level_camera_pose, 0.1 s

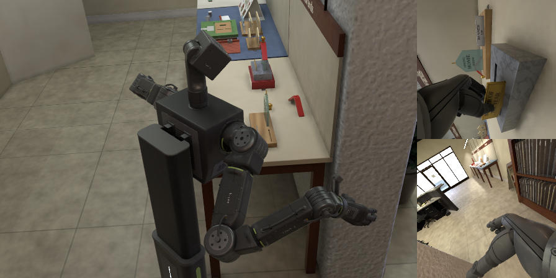R 387 931 995, 35 47 81, 80 30 -52, 81, tips 13 -10 103, 18 89 104, 3 90 105, -11 90 102, -24 88 86. L -84 1176 1941, 4 63 78, -100 10 -2, 0, tips 12 -34 105, 20 -45 106, 6 -47 105, -9 -36 47, -19 -36 43. Base. Camera 1246, -4 55 83, 100 7 0
R597733499535547581580530448081t500500500i500500500m500500500r500500500l500500500 L479794735504563578400510498000t500500500i500500500m500500500r500500500l500500500 B500500500

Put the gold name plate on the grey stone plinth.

L479795735505568573401510497000t502486495i498507497m499507497
